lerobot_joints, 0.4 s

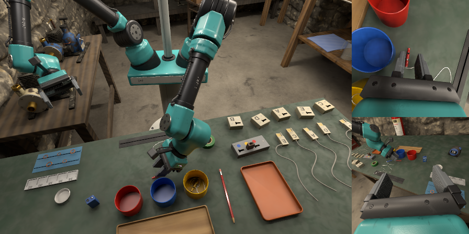R joints 24 22 112 92 51 35, 583 -320 222, 76 62 -21, 63 -77 2, 94. L joints -11 59 72 30 33 97, 770 14 39, 25 -62 -74, -92 -38 1, 25. Camera 1074 113 633, -68 -6 -73, -2 100 -6
{"right_j1.pos": 24.5, "right_j2.pos": 21.5, "right_j3.pos": 111.5, "right_j4.pos": 92.3, "right_j5.pos": 51.2, "right_j6.pos": 35.2, "right_grip.pos": 100, "left_j1.pos": -10.7, "left_j2.pos": 59.1, "left_j3.pos": 72.4, "left_j4.pos": 30.0, "left_j5.pos": 33.5, "left_j6.pos": 97.5, "left_grip.pos": 27}

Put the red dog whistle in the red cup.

{"right_j1.pos": 24.5, "right_j2.pos": 21.5, "right_j3.pos": 111.5, "right_j4.pos": 92.3, "right_j5.pos": 51.2, "right_j6.pos": 35.2, "right_grip.pos": 100, "left_j1.pos": -10.7, "left_j2.pos": 59.7, "left_j3.pos": 71.7, "left_j4.pos": 29.9, "left_j5.pos": 33.7, "left_j6.pos": 97.4, "left_grip.pos": 27}
